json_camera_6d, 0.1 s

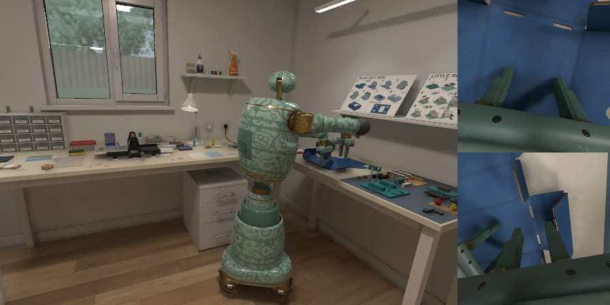R 761 20 1620, -2 97 25, 38 24 -89, 32. L 685 76 1703, 11 99 -10, -92 7 -38, 60. Base. Camera 501, 4 -97 -26
{"right": {"position": [0.761, 0.020, 1.620], "rotation": [0.926, -0.074, 0.370, 0.376, 0.244, -0.894], "gripper": 0.032}, "left": {"position": [0.685, 0.076, 1.703], "rotation": [0.366, -0.132, -0.921, -0.924, 0.068, -0.377], "gripper": 0.060}, "base": [0.000, 0.000, 0.000]}

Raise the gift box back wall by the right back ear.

{"right": {"position": [0.806, 0.032, 1.642], "rotation": [0.926, -0.124, 0.356, 0.376, 0.238, -0.896], "gripper": 0.032}, "left": {"position": [0.684, 0.085, 1.705], "rotation": [0.369, -0.125, -0.921, -0.923, 0.065, -0.379], "gripper": 0.060}, "base": [0.000, 0.000, 0.000]}
